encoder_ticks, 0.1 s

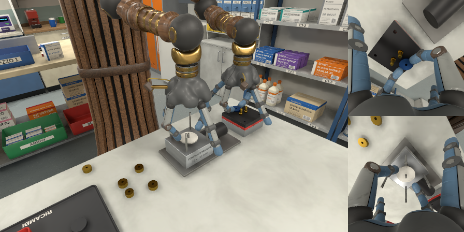R joints -84 43 73 71 -40 -86 -94, 534 231 98, 0 0 -100, -40 92 0, 58, tips 0 -39 178, 125 0 174, 0 38 178, -125 0 174. L joints -58 -36 59 110 30 -89 118, 396 460 59, 0 0 -100, 40 -92 0, 31, tips 0 25 162, 136 0 166, 0 -26 162, -138 0 164. Torso joints 600. Camera 1040 97 472, -84 15 -52, 21 98 -5
1093,2535,2880,2850,1588,1065,974,58,0,-39,178,125,0,174,0,38,178,-125,0,174,1383,1636,2719,3297,2393,1033,3391,31,0,25,162,136,0,166,0,-26,162,-138,0,164,600

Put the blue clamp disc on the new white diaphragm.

1075,2557,2883,2910,1567,1012,951,60,0,-40,178,137,0,165,0,39,178,-136,0,166,1383,1634,2725,3312,2398,1019,3394,17,0,22,160,134,0,167,0,-20,159,-131,0,170,600
